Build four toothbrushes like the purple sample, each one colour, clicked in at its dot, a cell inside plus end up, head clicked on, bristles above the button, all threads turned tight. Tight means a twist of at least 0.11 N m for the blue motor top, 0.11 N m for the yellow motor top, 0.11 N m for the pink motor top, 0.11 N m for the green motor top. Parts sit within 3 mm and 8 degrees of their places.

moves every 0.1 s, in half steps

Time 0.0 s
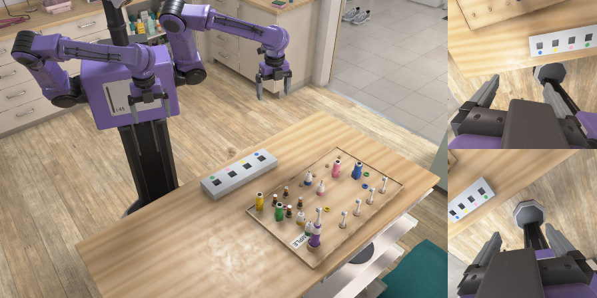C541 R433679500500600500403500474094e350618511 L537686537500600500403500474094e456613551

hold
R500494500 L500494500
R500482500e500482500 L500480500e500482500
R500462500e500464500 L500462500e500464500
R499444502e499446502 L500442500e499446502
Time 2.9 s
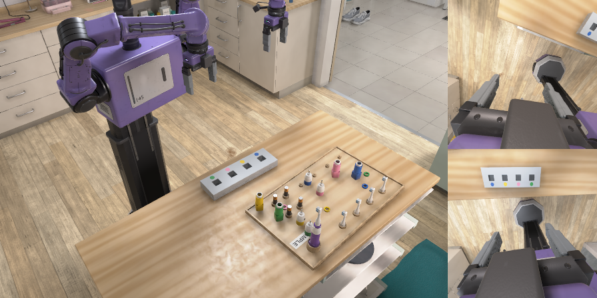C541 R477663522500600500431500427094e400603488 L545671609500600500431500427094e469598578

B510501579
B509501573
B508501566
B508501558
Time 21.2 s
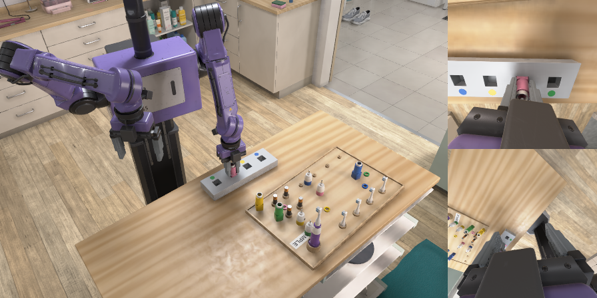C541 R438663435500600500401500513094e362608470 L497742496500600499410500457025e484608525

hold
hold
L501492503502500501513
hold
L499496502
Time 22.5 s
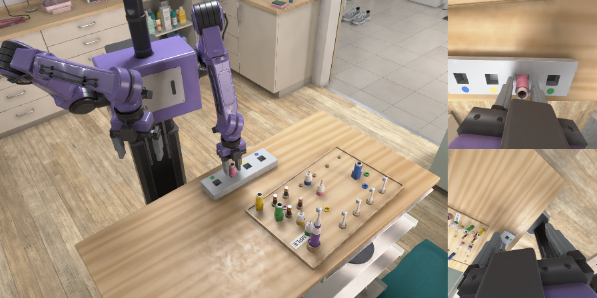C541 R438663435500600500401500513094e362608470 L497739496500600500410500457038e483606527

L518398473500508500506e487454571
L536406442500518500500e505470547
L556432412501526498500e526498505
L570470386501534498500e547526462
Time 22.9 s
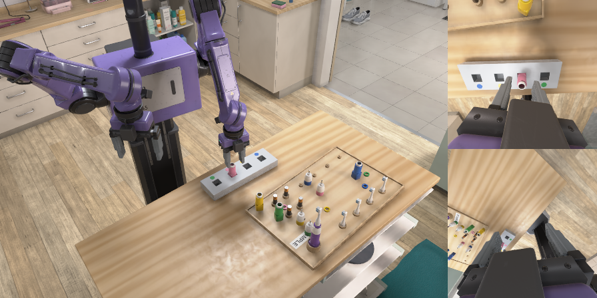C541 R437663435500600500401500513094e362608470 L501725490500600500407500463044e483601535

L580498371501538498500e561548437
L583514368500540500500e567564427
L582522372500540500500
L569522392498534499500
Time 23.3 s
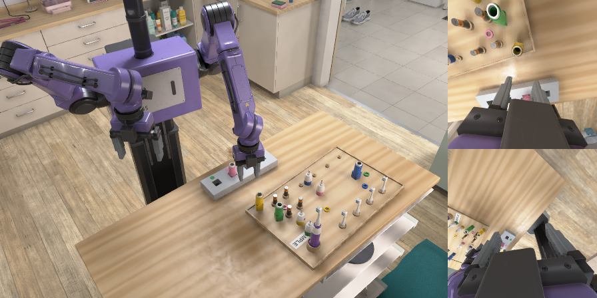C541 R438663435500600500401500513094e362608470 L512725470499600501402499483044e493609525

L554522418498526499500
L532522447498516499500
L516522472
hold
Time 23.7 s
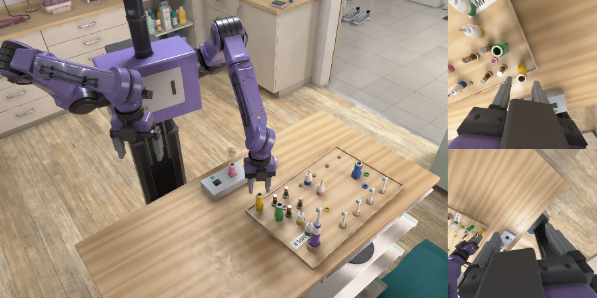C541 R438663435500600500401500513094e362608470 L519728459499600501400500494044e498617518

hold
L500504500
hold
hold
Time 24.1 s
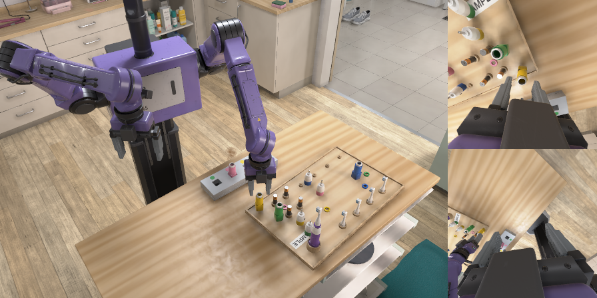C541 R438663435500600500401500513094e362608470 L519730459500600500400500495044e499618517

hold
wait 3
L500510500
L500522500
L502546501
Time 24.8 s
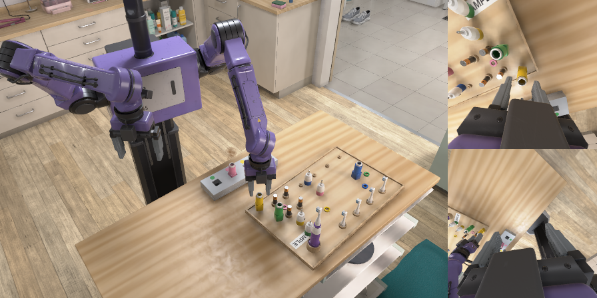C541 R438663435500600500401500513094e362608470 L519731459500600500400500495044e499619517

L502562501
L502564501
L502552501
L500532500
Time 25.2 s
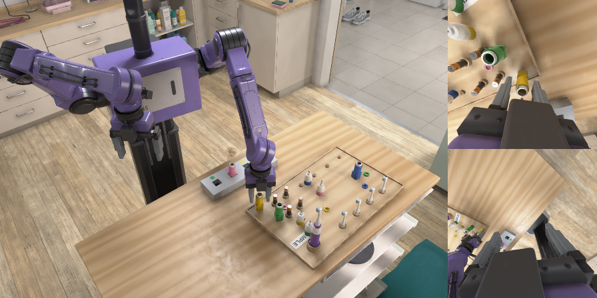C541 R438663435500600500401500513094e362608470 L519740459500600501400500494044e500624514

L499516502
hold
L499502502500500500460
L500500500500500500460
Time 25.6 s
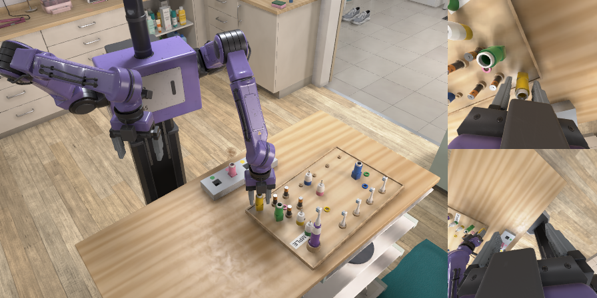C541 R438663435500600500401500513094e362608470 L519742459500600500400500495043e500625513

L500500500500500500460
L500500500500500500490
L500500500500500500490
L500500500500500500490
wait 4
L499480502
L499462509500498500500
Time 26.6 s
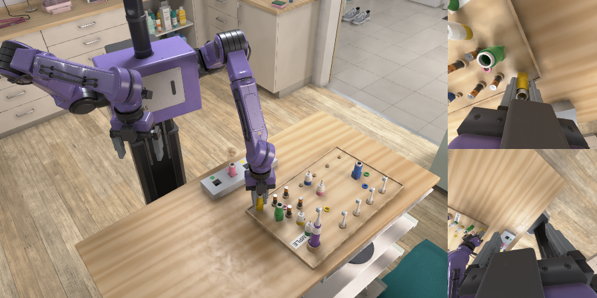C541 R438663435500600500401500513094e362608470 L519741459500600500400500495025e500625513

L493448532500492500500
L488446562500482500500
L482452600500472500500
L477460626500462500500
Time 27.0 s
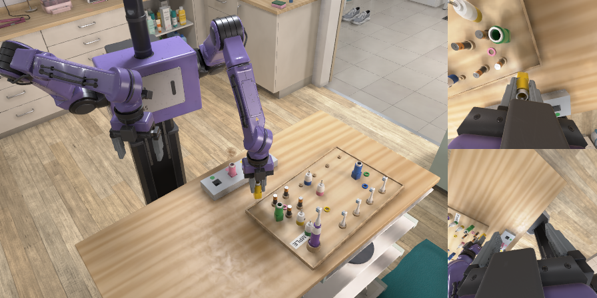C541 R438663435500600500401500513094e362608470 L518733468500600500401500485025e498616519

L473468645500458500500
L472474652502454501500
L471482656502454501500
L473494650502456501500
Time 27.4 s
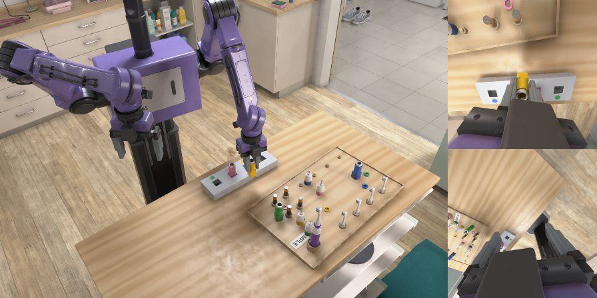C541 R438663435500600500401500513094e362608470 L514729491500600499407500463025e493605531

L476510628502462501500
L481524598502472501500
L489530560502482501500
L496528531
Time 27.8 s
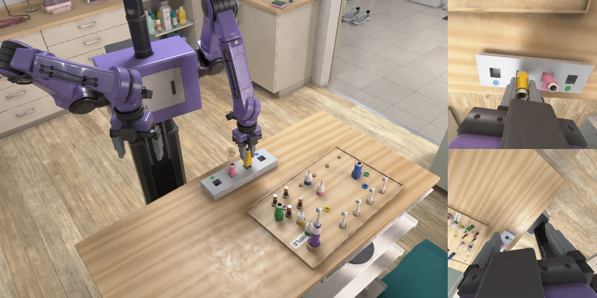C541 R438663435500600500401500513094e362608470 L511732506500600500414500450025e492601537

hold
L499510504
hold
hold
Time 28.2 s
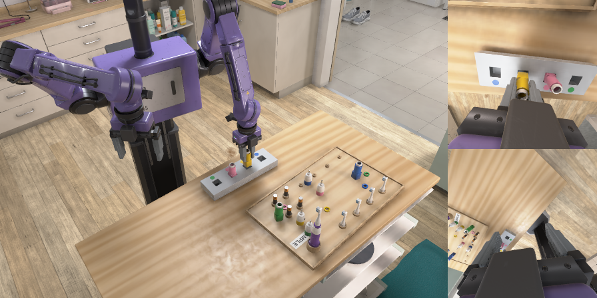C541 R438663435500600500401500513094e362608470 L511734507500600500414500449025e493602535

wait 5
L501500498
L499502497500498500500
L499506497
L501508498
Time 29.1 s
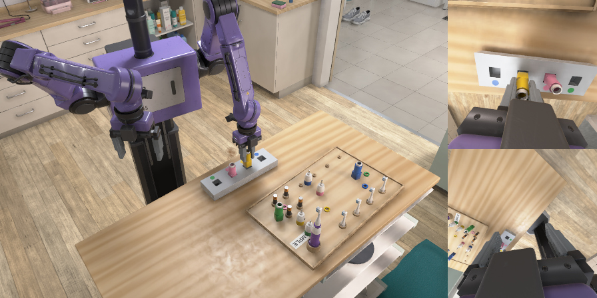C541 R438663435500600500401500513094e362608470 L511734506500600500414500448025e493602535

L501514498
L500518500
L500524500
L500528500
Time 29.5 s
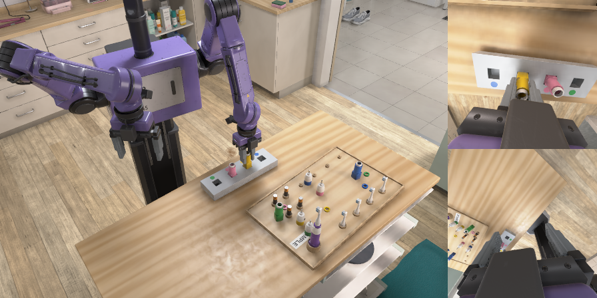C541 R438663435500600500401500513094e362608470 L511737506500600500415500448025e495604533

L500530500
L500528500
L500524500
L500520500
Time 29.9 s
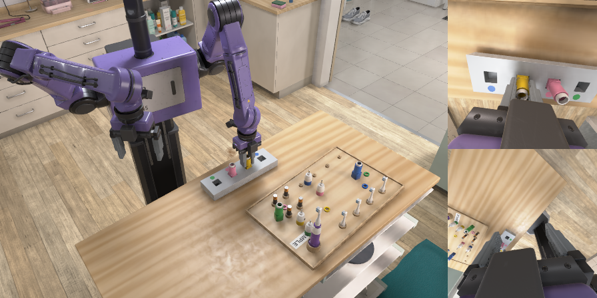C541 R438663435500600500401500513094e362608470 L511741506500600500415500448025e497606530

L500522500
L501524498
L501528498
L501530498
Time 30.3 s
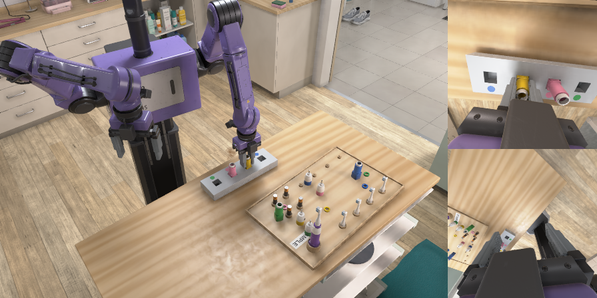C541 R437663435500600500401500513094e362608470 L511741506500600500414500448026e497607529

hold
hold
L500518500
L500508500
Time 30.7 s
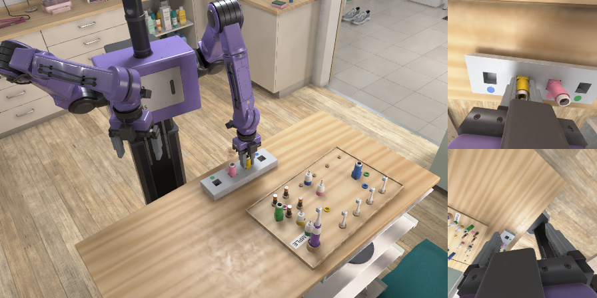C541 R437663435500600500401500513094e362608470 L511742506500600500414500448025e498607529

L500500500
L500492500
hold
L500490500
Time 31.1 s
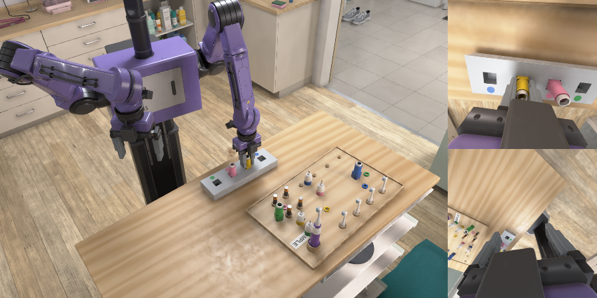C541 R438663435500600500401500513094e362608470 L511742506500600500414500448025e497607529

hold
hold
hold
L500492500500498500513
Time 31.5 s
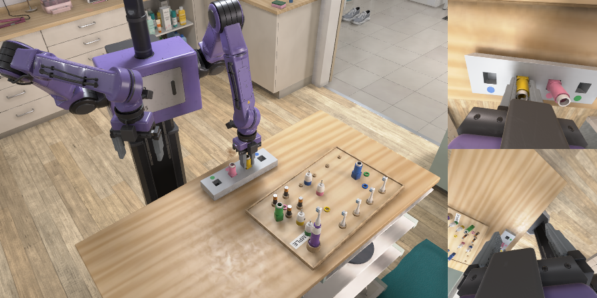C541 R438663435500600500401500513094e362608470 L511742506500600500414500448025e497607529

hold
hold
L499500502500500500500
hold
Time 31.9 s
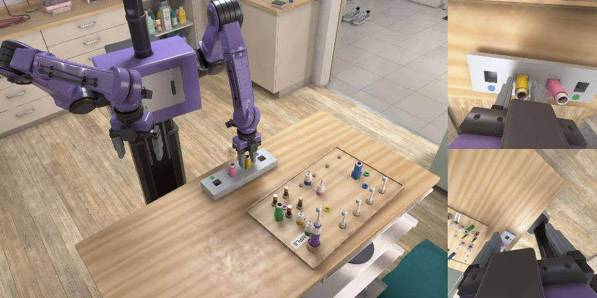C541 R438663435500600500401500513094e362608470 L511740506500600500415500448038e497606530

hold
hold
hold
L500480500
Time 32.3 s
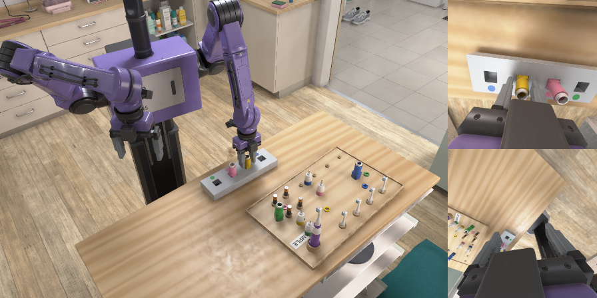C541 R438663435500600500401500513094e362608470 L511740506500600500415500448038e497606530

L501458498
L503428495500498500500
L507412486500494500506
L517424456500482500500
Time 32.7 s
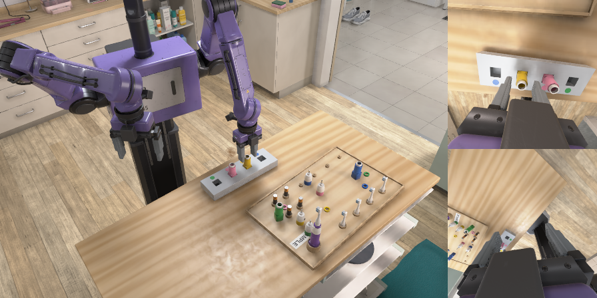C541 R438663435500600500401500513094e362608470 L512730505500600500416500447044e492601536

L532448423500470500500e467502488
L544476390502458501500
L553494369502450501500
L558502358500448500500
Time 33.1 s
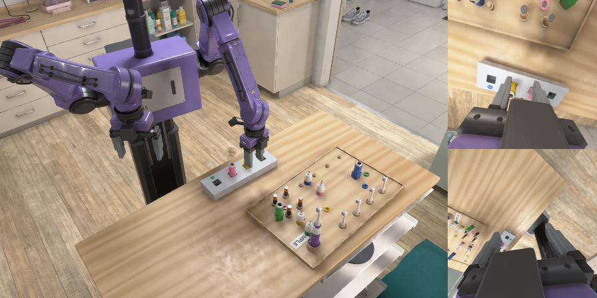C541 R438663435500600500401500513094e362608470 L518726489500600501429500430044e488603532

L559504357500446500500e518564418
L558504358498446499500e529570423
L558504358498444499500e533576428
L559504357498444499500e541582434
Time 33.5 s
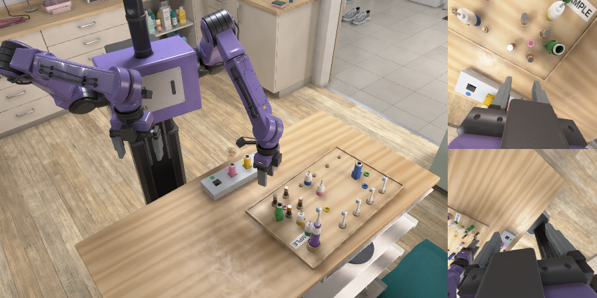C541 R438663435500600500401500513094e362608470 L526726468500600501452500413044e492613520

L556504360498446499500e545588439
L548506381498454499500
L539510408498464499500
L525514444
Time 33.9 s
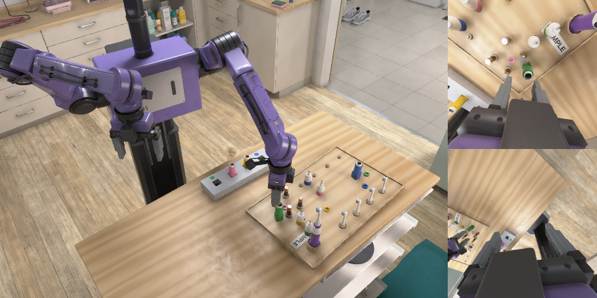C541 R438663435500600500401500513094e362608470 L533727449500600501473501404044e497626511

L514516471
L507514490
L504510498498498499500
hold
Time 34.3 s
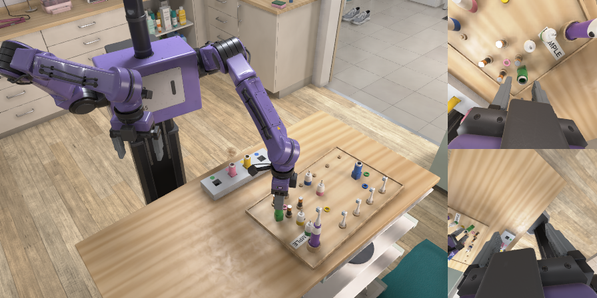C541 R438663435500600500401500513094e362608470 L534729447500600500476500403044e499630509

L500502500
hold
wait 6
L500510500
L500522500
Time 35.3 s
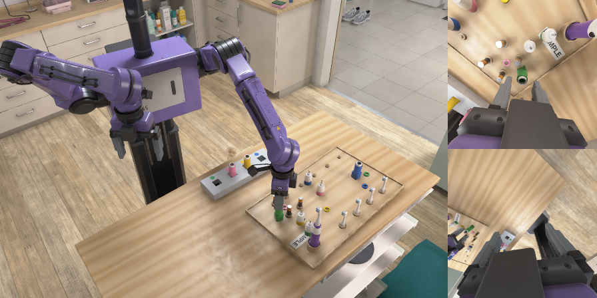C541 R438663435500600500401500513094e362608470 L534730447500600500477500403044e499630509

L500546500
L502562501
L502564501
L502552501
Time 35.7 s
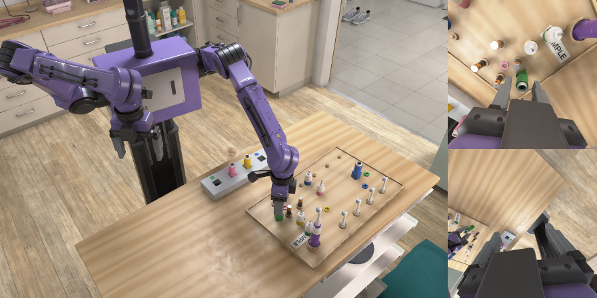C541 R438663435500600500401500513094e362608470 L534737447500600500477500403044e500635507

L500534500
hold
hold
L500500500500500500460
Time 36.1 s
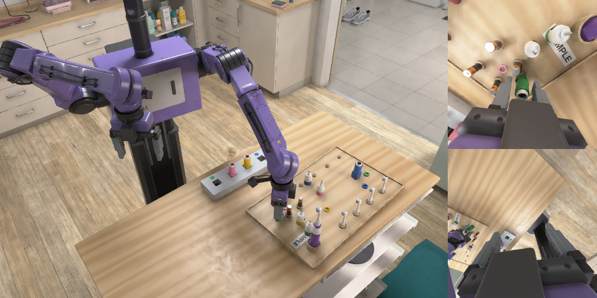C541 R438663435500600500401500513094e362608470 L534742447500600500477500403044e501637506

L500500500500500500460
L500500500500500500470
hold
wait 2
L494480506
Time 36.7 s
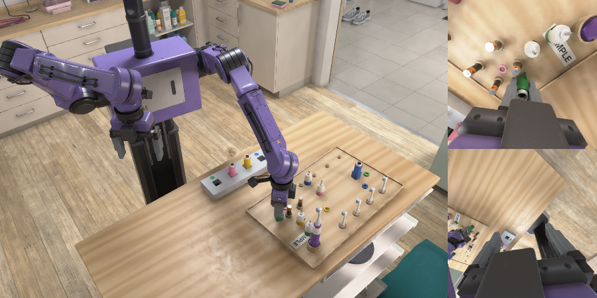C541 R438663435500600500401500513094e362608470 L534742447500600500477500403024e501637506

L483458511500498500500
L459434530500492500500e469424530
L429424554500486500500e456400545
L401436574500480500500e454392558
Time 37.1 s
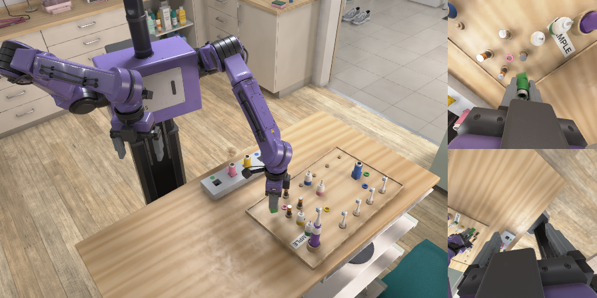C541 R438663435500600500401499513094e362608470 L528733452500600499481499402024e497629510

L382456588502476501500e455398564
L373474594502476501500e460412565
L371484594502476501500e456424562
L371488594502476501500e456432562
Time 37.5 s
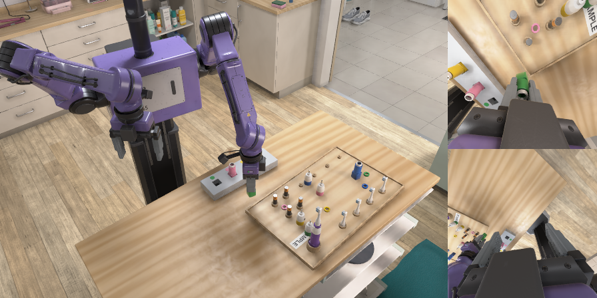C541 R438663435500600500401500513094e362608470 L510728465501600499493499400024e490614519

L370490596502474501500e458440561
L370498596502474501500e465450556
L373508594502476501500e472462546
L395522579501480503500e480480527
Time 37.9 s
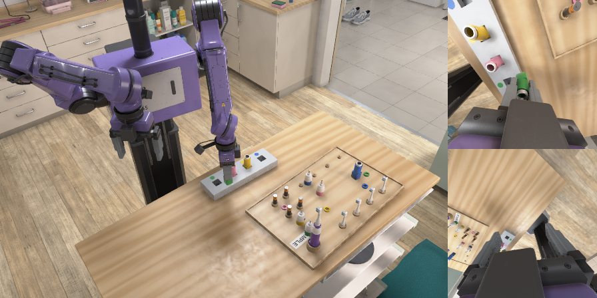C541 R438663435500600500401500513094e362608470 L491728480501600500507500400024e484605528

L420534560501484503500e483494508
L452536536e488506492
L473532518e495510485
L488520507
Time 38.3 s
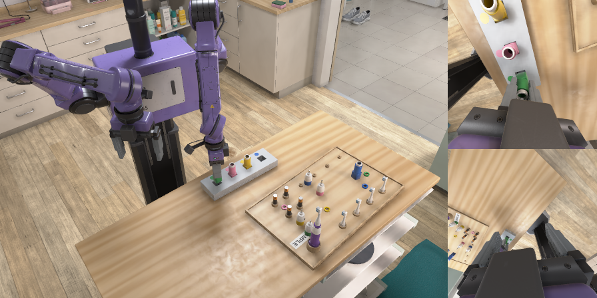C541 R438663435500600500401500513094e362608470 L483733486500600500512500401024e482605529

hold
hold
hold
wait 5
L500502500501500498500
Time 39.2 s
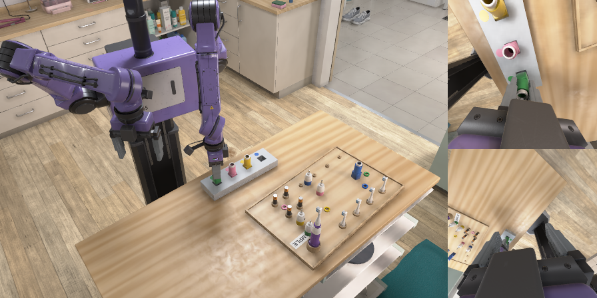C541 R438663435500600500401500513094e362608470 L483734486500600500512500401024e482606528

Le497502498
L500506500501500496500e501504496
L500508500
L502514501
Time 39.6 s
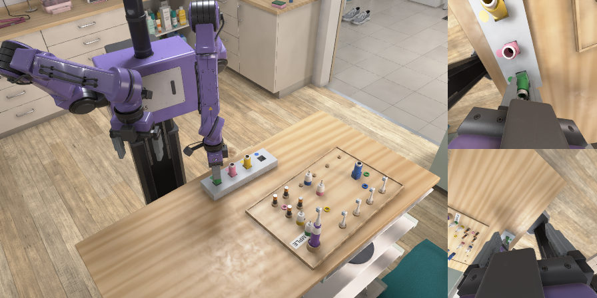C541 R438663435500600500401500513094e362608470 L483735486501600500512500401024e482606527

L502520501500500500500
L502524501
L502528501
L500528500
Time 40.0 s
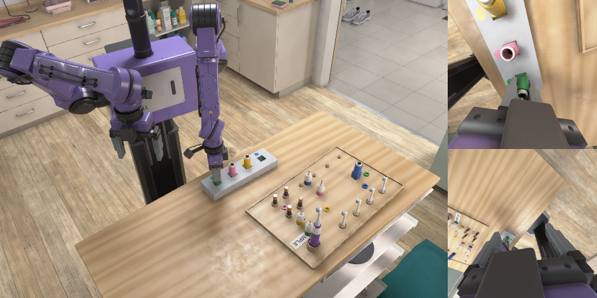C541 R438663435500600500401500513094e362608470 L483738486501600500512500401024e482608525

L500526500e506518480
L500524500e508516481
L500522500e512514486
L502522501
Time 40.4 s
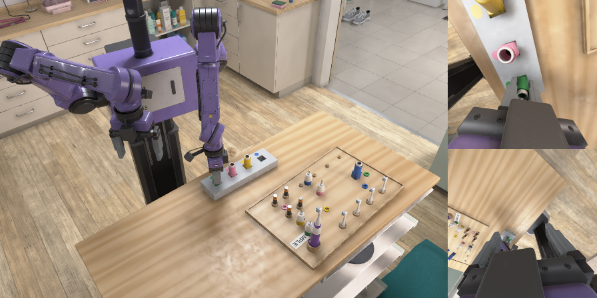C541 R437663435500600500401500513094e362608470 L483741486501600500512500401024e483610522

L502526501
L502528501
L502530501
L502530501
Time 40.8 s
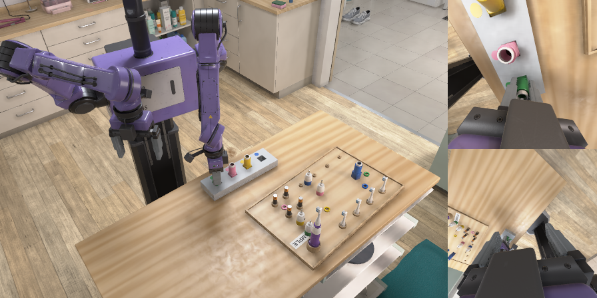C541 R437663435500600500401500513094e362608470 L483742486501600500513500401025e484611522

L503524499
L502516501
L502508501
L502500501
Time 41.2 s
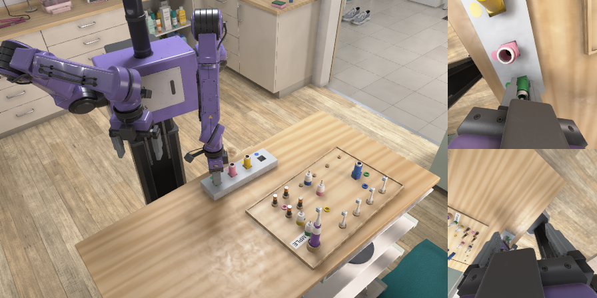C541 R437663435500600500401500513094e362608470 L483742486501600500513500401024e484611522

L502492501
hold
L502490501
hold
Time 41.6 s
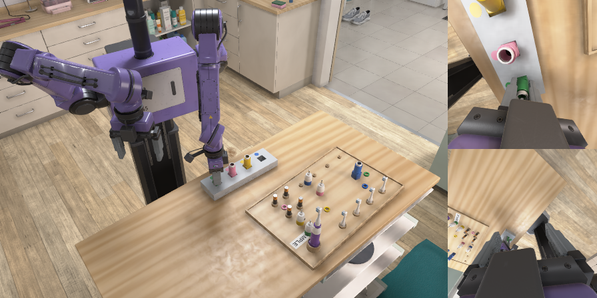C541 R438663435500600500401500513094e362608470 L483742486501600500513500401024e483611522

hold
hold
hold
L502492501500502500514
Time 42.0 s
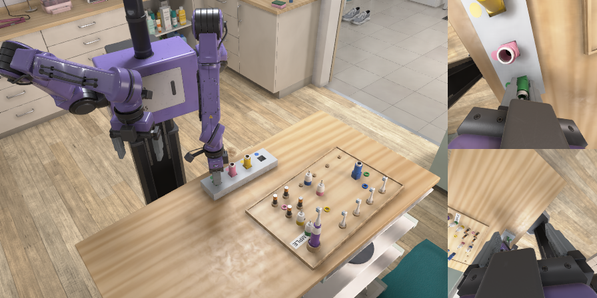C541 R438663435500600500401500513094e362608470 L483741486501600500513500401025e484610522

hold
hold
L500500500
hold
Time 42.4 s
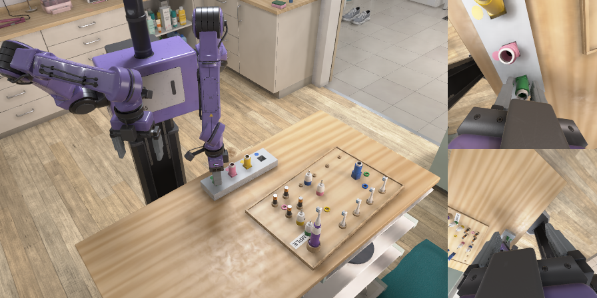C541 R438663435500600500401500513094e362608470 L483740486501600500512500401038e484610523

hold
hold
hold
L499480502
L500458500
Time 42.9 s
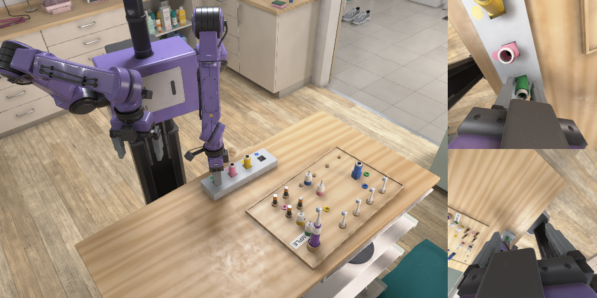C541 R438663435500600500401500513094e362608470 L483739486501600500512500401038e484610523

L507428500
L519410500500504500506
L553424504500512500500
L589448506500522500500
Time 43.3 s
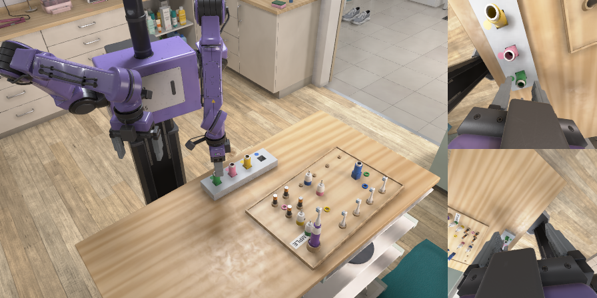C541 R437663435500600500401500513094e362608470 L487727486501600500509499400044e486603532

L626478509502530501500e593496533
L648494509502534501500e609508527
L658502511503536499500e614516527
L663502511501538498500
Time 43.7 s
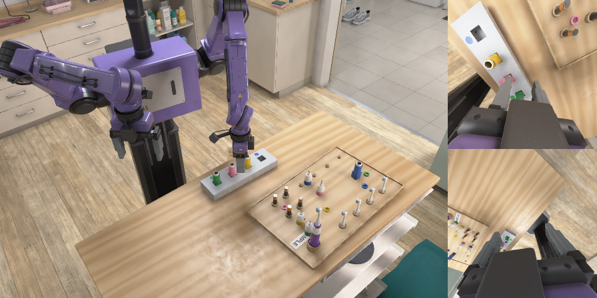C541 R438663435500600500401500513094e362608470 L508726487500600500492500400044e501603537

L663502511501538498500
L663502511499538497500
L664504513501538498500
L664504513501538498500e598546543
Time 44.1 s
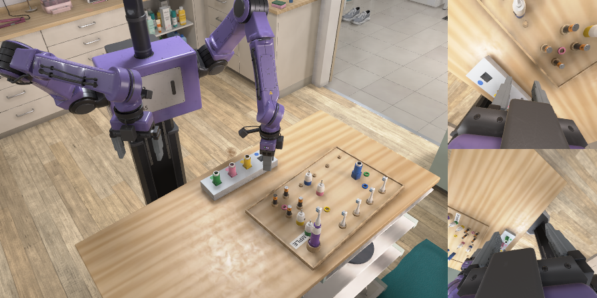C541 R438663435500600500401500513094e362608470 L532726488500600500472500404044e517608542

L665504511501538498500
L664504513500538500500
L665504511498538499500
L665502511500538500500
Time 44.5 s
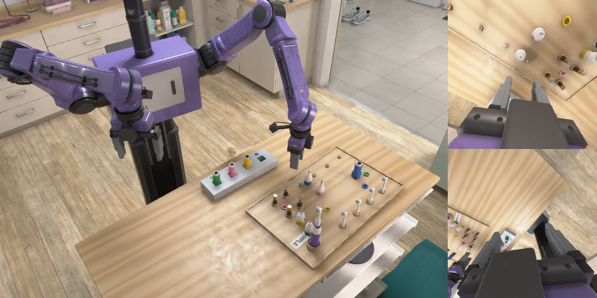C541 R438663435500600500401500513094e362608470 L557726489500600500453499412044e532616548

L665502511499538497500
L665502511501538498500e563580517
L664502510499538497500
L664502510501538498500
